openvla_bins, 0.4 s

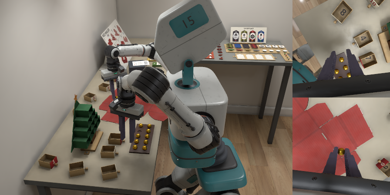R -163 -5 1531, 3 86 50, -89 25 -37, 20. L -80 171 1182, -2 88 47, -91 -21 36, 31. Base. Camera 1649, -3 -86 -50

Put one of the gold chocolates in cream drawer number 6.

102 100 174 130 176 157 37 147 136 169 132 89 96 62 128 128 128
